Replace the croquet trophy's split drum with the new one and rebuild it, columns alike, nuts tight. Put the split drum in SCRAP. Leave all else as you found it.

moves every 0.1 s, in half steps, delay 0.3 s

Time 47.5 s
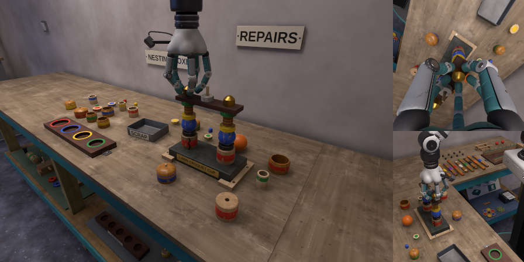C527 R493536400500600500590500544034t500475646i523492646m515521646r485520647l476492646e436414339

Rt500502500i498501500m498498500r502497500l502501500
R500498496501496498500t500504500i496501500m497496500r503496500l504501500
Rr503495499
R499498497502488501500t500504500i496501500m497496500r503495499l504501500
R499498497502452501500t500504500i496502500m497496500r503496500l504502500
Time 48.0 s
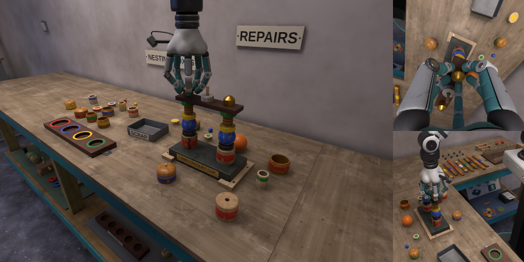C527 R493536400500600500594501535034t500475646i523492646m515520646r486520647l477492646e436415339

R499498497500414500500i496502500m497496500r500501500l504502500
R499498497500398500500t500501500i498500499m499498499r502499499l501501499
R499500497500394500500t500504497i492501496m496493495r506493495l507502496
R500500496500394500500t500508495i488503492m493488492r510488492l513504492
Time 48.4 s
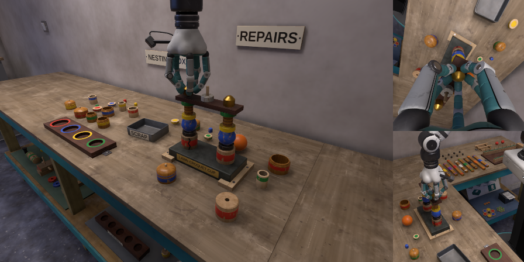C527 R493536400500600501586500551024t500479646i520494647m512516647r488515647l481493647e436414338

R500498496501394498500t500510494i485504491m492487491r510487491l515505491
R500496496501394498500t500509495i486504492l514505492
R500496496500394500500t500509496m492488492l513505493
R499496497500394500500
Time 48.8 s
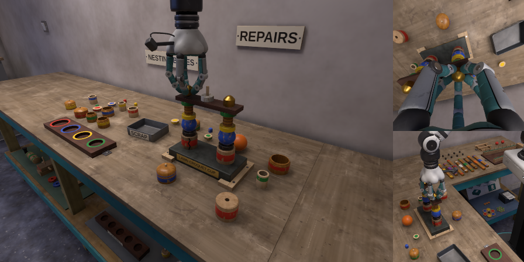C527 R493536400500600500525500597022t500480646i518494646m510515646r489515646l482494646e436414339

R501496498500394500500
R502496496501394498500
R502496496501394498500
R501496498500394500500
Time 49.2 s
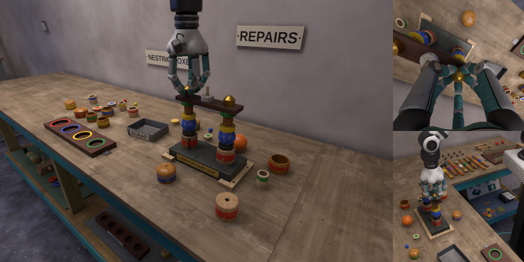C527 R493536400500600500449500586021t500481646i518494646m510515646r489515646l482494646e436414339

R501494498500394500500
R501494498501394498500
R500494496501394498500
R499494497500406500500
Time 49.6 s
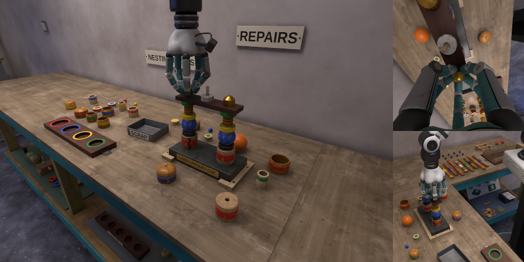C527 R493536400500600500403500523021t500481646i518494646m510515646r489515646l482494646e436414339

R499496497500446500500
hold
hold
R496486494500504500500t500509495i487504493r508487492l513505493
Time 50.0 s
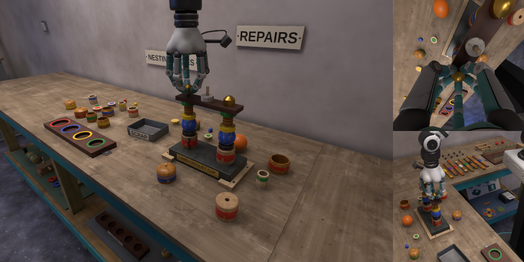C527 R493535400500600500414500450021t500481646i518494646m511515646r489515646l482494646e435414338

R490478489500512500500
R465488474502532501500
R439508461502554501500
R423526452500576500500
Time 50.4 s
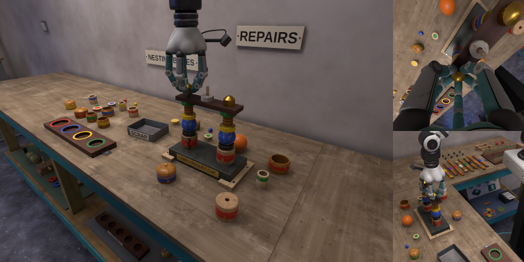C527 R493534400500600500417500444021t500481646i518494646m510515646r489515646l482494646e435414338

R422536449499590502500
R428538454499594502500
R437538460500596500500
R444540463500596500500
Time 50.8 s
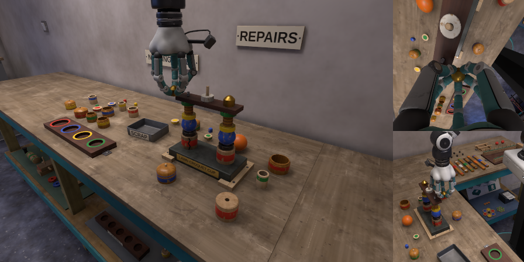C527 R481536393501600501402501479021t500481646i518494646m510515646r489514646l482494646e428409332

R450540465501598503500
R454544470501598503500
R456548470500596500500
R458554471500598500500
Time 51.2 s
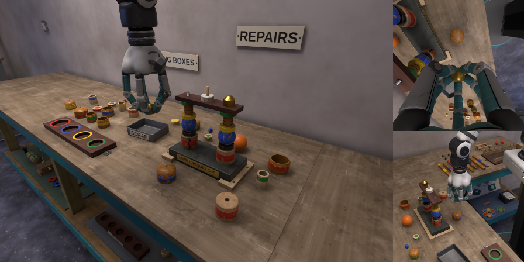C527 R467545384501600500412501548021t500481646i518494646m510515646r489514646l482494646e424407330

R460562472500600500500
R465578476499600502500
R471596481501600503500
R482600486502590501500
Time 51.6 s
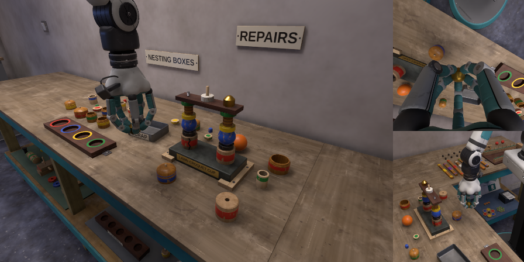C527 R457556378500600500468500595021t500481646i518494646m510515646r489514646l482494646e424408333

R491592492500572500500
R495570496500544500500
R497544497500518500500
R501520498
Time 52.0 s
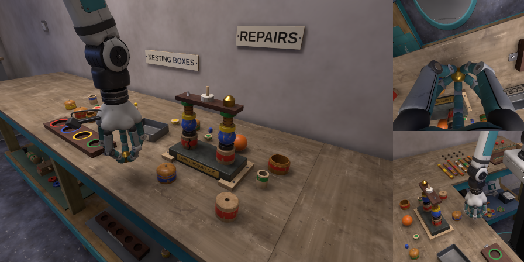C527 R451576374500600500538500592021t500481646i518494646m510515646r489514646l482494646e432417346

Rm493488493r508487492
hold
hold
Rt500507497i491503496m495492496r505491495l510504495
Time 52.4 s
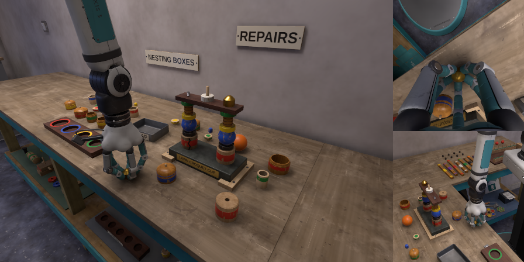C527 R451587374500600500556500583021t500481646i518494646m510515646r489514646l482494646e437425354

R499500497503498499500t500502499i497501499m498498499r502497499l503501499
Rt500499500i501500500m500501500r500501500l499500500
R500500496500500500500
Rt500499500m500500499r499500500l499500500
Rt500499500i501500500m501500500r499500500
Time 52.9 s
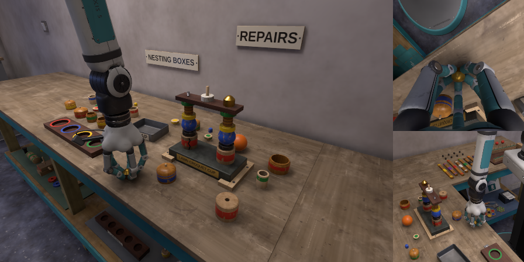C527 R451587374500600500556500583022t500480646i518494646m511515646r489515646l482494646e437425354

Rt500497500i503499500m502502500r498502500l497499500
R499494497t500492500i508497500m506508500r495508500l492497500
R499476497t500489500i511496500m507510500r493510500l489496500
R501452498500506500500l491497500
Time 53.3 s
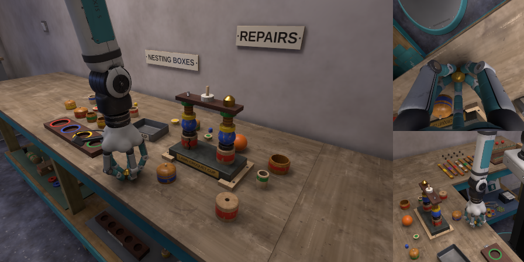C527 R451587374500600500556500583025t500479646i520494646m512516646r488516646l480493646e438425354

R509416499500532500500
R518388499500560500500
R535384500500580500500
R554396501500592500500
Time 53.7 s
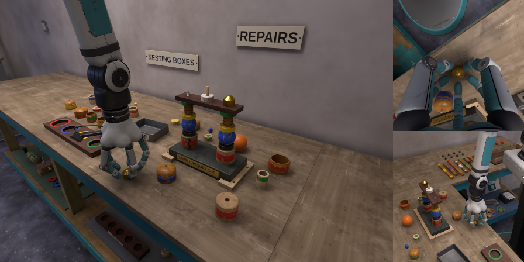C527 R451582374500600500557500582046t500468646i529490646m518525646r482524646l471490646e435421351

R564412503499598502500
R564426503499598502500
R563436505500598500500
R562442503500596500500
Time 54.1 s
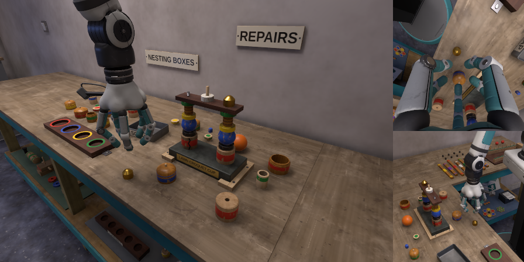C527 R458559374500600501592499539050t500467646i531490646m519526646r480526646l469490646e426408333

R560448502500596500500
R560450502500598500500
R562452503500598500500
R564454503500596500500
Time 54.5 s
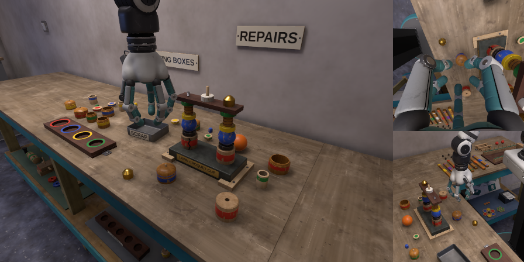C527 R472544376500600500595500467050t500467646i531490646m519527646r480526647l469490646e425406326

R566456502500596500500
R573454503498596499500
R581454504498596499500
R587456505500596500500
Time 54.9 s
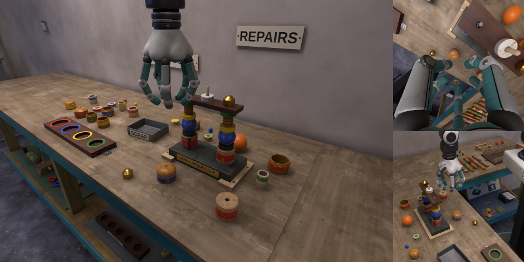C527 R485534377499600501548501412050t500467646i531490646m519527646r480526647l469490646e427406325

R593464505501588498500
R592476505501576498500
R568502503500558500500
R540524502500540500500
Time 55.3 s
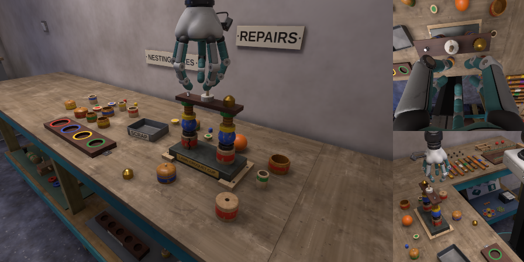C527 R503524378499600500478500402050t500467646i531490646m519527646r480526647l469490646e433408326

R517528501501526498500
R503520497501516498500
R497512497
R499506497500502500500
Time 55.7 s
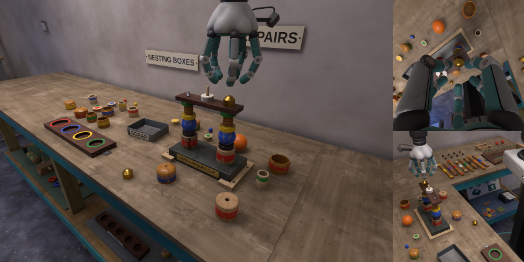C527 R518524380499600500437500422050t500467646i531490646m519527646r480526646l469490646e443414330

hold
hold
hold
R498516499i499500500m500499500r501499500
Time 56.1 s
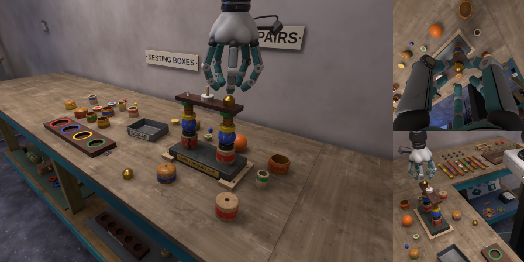C527 R519528380500600500431500427050t500467646i531490646m519527646r480526646l469490646e444415330

R498534499t500504500i496501500m498497500r503496500l504502500
R499542497
R499536497i496502500m498497500r503496500
R499520497t500504500i496502500m498497500r503496500l504501500
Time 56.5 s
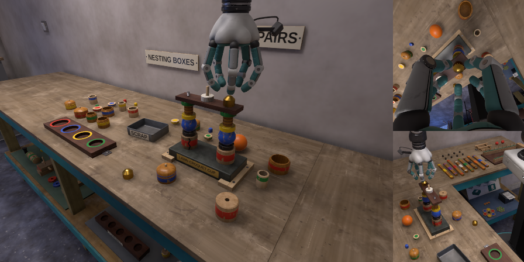C527 R519529380500600500431500427050t500467646i531490646m519527646r480526646l469490646e445416331

Ri496502500m498497500r503496500l504501500
Rt500504500i496501500m498497500r503496500
R499498497501494498500t500504500i496501500m497497500r503496500l504501500
R499498497501456498500i496501500m497497500r503496500l504501500
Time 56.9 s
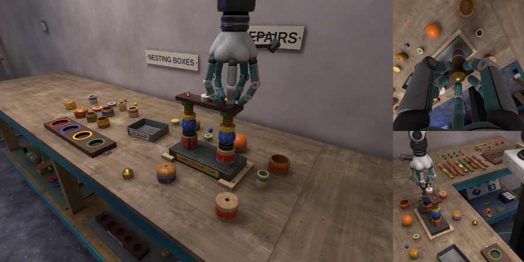C527 R519537380500600500431500427040t500471646i527491646m517523646r484522647l473491646e448418333

R499498497500416500500t500504500i496501500m497497500r503496499l504501500
R499498497500398500500t500504501i496501500m498496500r504496500l504501500
R501498498500394500500i496502500m498496500r501500500l504502500
R501498498500394500500t500504500i495502500m498496500l504502500
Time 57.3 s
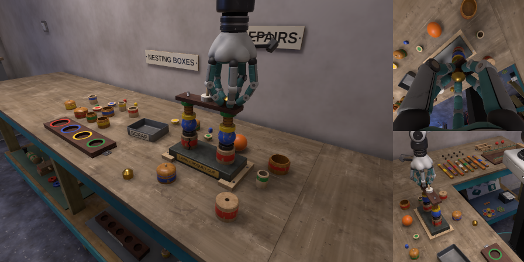C527 R519537380500600501442501419030t500476646i522493646m514520646r487517647l477492646e447418332

R499500497500394500500t500506500i495502500m497496500l502501500
R499498497500394500500t500505498i494501497m497495497r506493496l506502497
R499498497500394500500t500510495i486503492m492488492r512485491l514505492
R499500497500394500500t500515490i479505486m487481486r516479485l522508486
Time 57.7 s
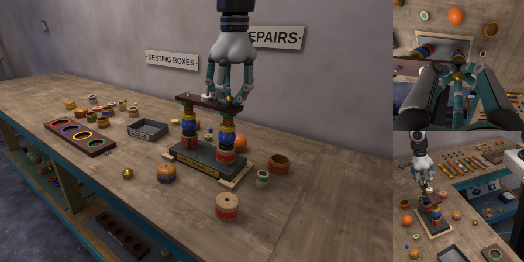C527 R519537380500600500516500401025t500480647i519495647m512517647r487517648l481493647e448418333

R499498497500394500500t500516490i478506486m487482486l522508486
R499498497500394500500l521508487
R499498497500394500500t500515491
R499496497500394500500
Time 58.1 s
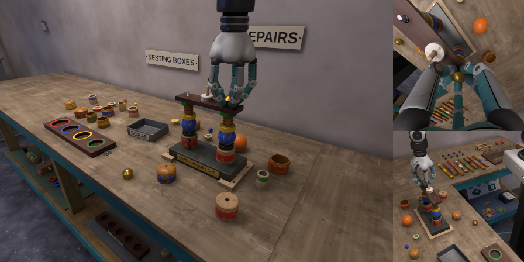C527 R519537380500600500582500442022t500481647i518495646m511515646r488515647l482494646e448418333

R499496497500394500500
R499498497502394501500
R501496498502394501500
R501496498500394500500
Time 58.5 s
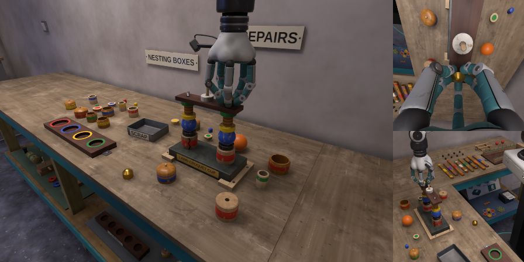C527 R519537380500600500598500518021t500482646i517495646m511515646r489515647l482494646e447418333

R501496498501394498500
R499496497501394498500
R501496498500394500500
R501496498500392500500
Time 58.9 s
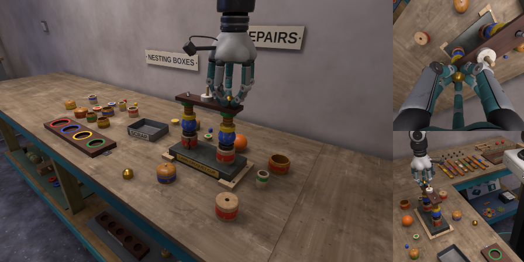C527 R519537380500600500556500583021t500481646i517495646m511515646r489515647l482494646e448418333

R501496498500392500500
R501496498500394500500
R501496498501394498500m487484487r513480486l520509487
R501496498501394498500
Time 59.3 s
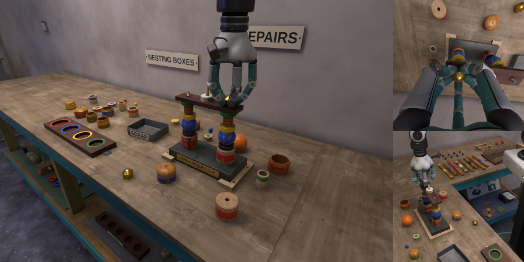C527 R519537380500600500479500598021t500481646i517494646m511515646r489515647l482494646e447418333

R501496498500394500500
R500496500500394500500
R498496499500394500500
R498496499501394498500
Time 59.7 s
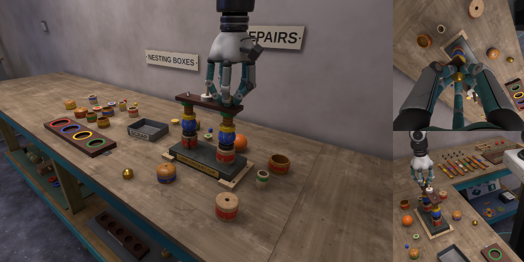C527 R519537380500600500415500553021t500482646i517495646m511515646r489515647l482494646e447418332

R499496497501422498500
R499496497500464500500
Rt500513493i482505488m489486490r511483489l517507489
Rt500510495i485504491m491489493r509486492l514506492
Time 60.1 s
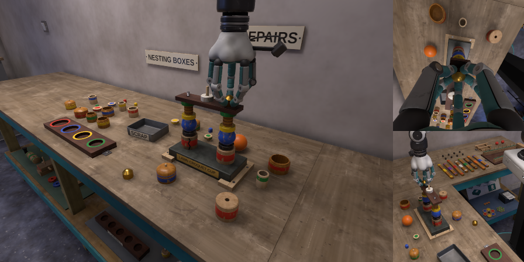C527 R519537380500600500403500477021t500482646i517495646m511515646r489515647l482494646e447418333

Rm490489492r509485491
hold
hold
R498496499
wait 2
Rt500508496i488503494m492491494r507489494l511505494
R498496499500502500500t500502499i496501498m498497498r502497498l503501498
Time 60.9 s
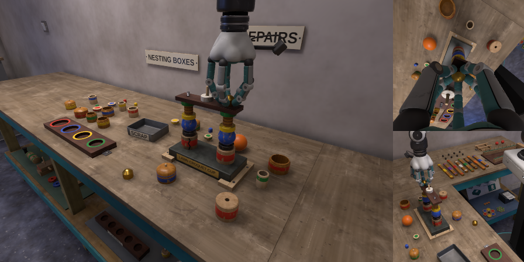C527 R519537380500600500408500462022t500481646i518494646m511515646r489515647l482494646e447418333

Rt500499500i501500500m500501500r500501500l499500500
R498496499501510498500m500501500r499500500
R498496499501546498500t500499500m500501500r499500500l499500500
R499498497500584500500i500500499r499500500
R499500497502602501500t500497499i502499499m501502499r498503499l497499499
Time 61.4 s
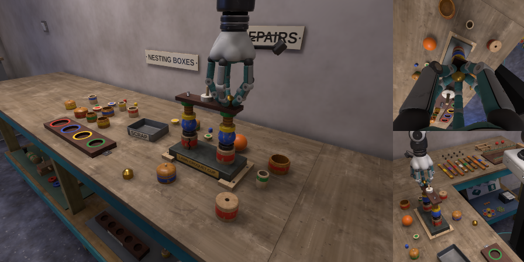C527 R519536380500600500407500463025t500480647i520494647m512516647r488517647l481494646e447418333

R499500497502606501500t500495499i504499499m503504499r497505499l496498500
R499498497500606500500i505499499
R499498497499606502500t500498500i503499500m502502500r498502500
R499498497500606500500i501500501m500501501
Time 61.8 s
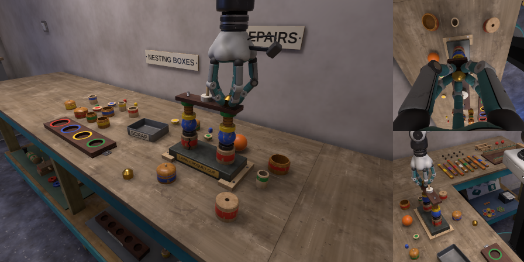C527 R519536380500600501403500524028t500478646i521493646m513518646r487518647l479494646e447418332

R499498497500606500500t500500501l499500500
R499498497500604500500
R499498497500606500500r501500500
R499498497502606501500
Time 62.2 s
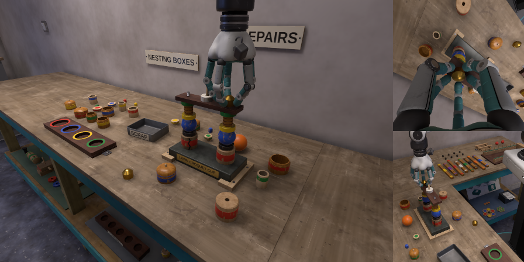C527 R519536380500600500450500586035t500475646i525492646m515521646r484521647l477492646e447418332

R499498497502606501500
R499498497500606500500
R499498497500606500500
R498498499500604500500
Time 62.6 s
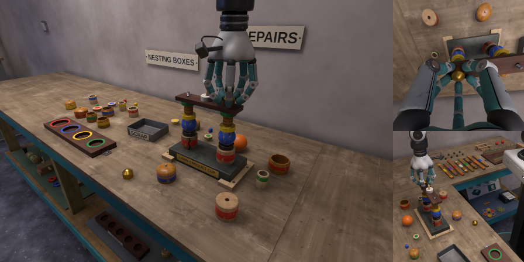C527 R519536380500600500526500596035t500474647i524492647m515521647r485521646l476492646e447418332

R499498497500604500500
R501500498502606501500
R501500498502606501500
R499498497500606500500
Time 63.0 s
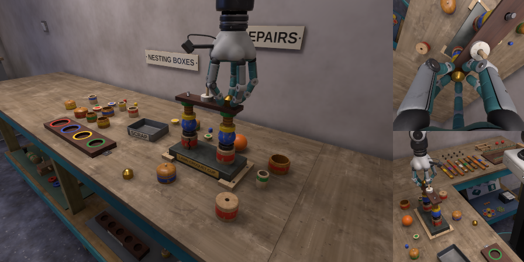C527 R518536380500600500587500549035t500474647i524492647m515521647r485521646l476492646e447418332

R499498497500606500500
R499498497500606500500
R499498497500606500500
R499498497500606500500
